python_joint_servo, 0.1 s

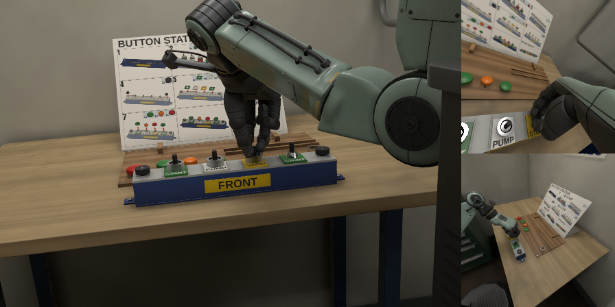R joints -35 -2 116 -37 -100 65, 491 138 73, 2 0 -100, 76 -66 2, 8, tips 15 42 147, 30 63 148, 9 76 149, -13 52 68. Torso joints 746. Base. Camera -371 326 331, 94 -16 -29, -19 -98 -7
arm.servo_j([-0.614, -0.030, 2.028, -0.652, -1.743, 1.136])
arm.gripper.move(0.008)
arm.move_thumb(0.015, 0.042, 0.147)
arm.move_index(0.030, 0.063, 0.148)
arm.move_middle(0.009, 0.076, 0.149)
arm.move_ring(-0.013, 0.052, 0.068)
torso.move(0.746)
base.move(0.000, 0.000, 0.000)

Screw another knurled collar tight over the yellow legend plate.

arm.servo_j([-0.628, 0.015, 1.965, -0.682, -1.859, 1.288])
arm.gripper.move(0.000)
arm.move_thumb(0.021, 0.057, 0.142)
arm.move_index(0.029, 0.060, 0.146)
arm.move_middle(0.008, 0.063, 0.145)
arm.move_ring(-0.013, 0.051, 0.068)
